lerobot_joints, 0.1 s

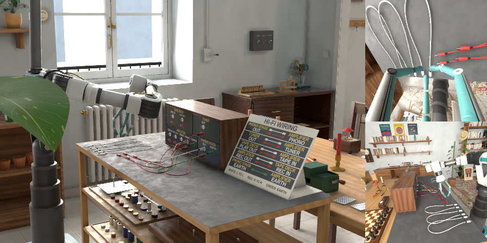R joints 75 40 -74 104 -84 89 15, 414 -22 108, -22 28 -94, -67 -74 -7, 20, tips 0 -16 199, 14 8 199, -14 9 199. Torso joints 340. Base. Camera -820 -2287 700, 57 79 -20, 81 -59 0
{"j1.pos": 74.8, "j2.pos": 39.6, "j3.pos": -73.9, "j4.pos": 104.5, "j5.pos": -83.6, "j6.pos": 89.0, "j7.pos": 14.6, "grip.pos": 11, "thumb_x.pos": 0.0, "thumb_y.pos": -16.1, "thumb_z.pos": 199.3, "index_x.pos": 14.4, "index_y.pos": 7.9, "index_z.pos": 199.2, "middle_x.pos": -14.3, "middle_y.pos": 8.6, "middle_z.pos": 199.4, "t1.pos": 340.4, "forward.pos": 0.0, "left.pos": 0.0, "turn_left.pos": 0.0}

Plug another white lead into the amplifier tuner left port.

{"j1.pos": 75.4, "j2.pos": 29.5, "j3.pos": -77.8, "j4.pos": 102.8, "j5.pos": -82.8, "j6.pos": 94.7, "j7.pos": -4.1, "grip.pos": 11, "thumb_x.pos": 0.0, "thumb_y.pos": -16.3, "thumb_z.pos": 199.3, "index_x.pos": 14.5, "index_y.pos": 7.9, "index_z.pos": 199.1, "middle_x.pos": -14.6, "middle_y.pos": 8.7, "middle_z.pos": 199.5, "t1.pos": 339.2, "forward.pos": 0.0, "left.pos": 0.0, "turn_left.pos": 0.0}
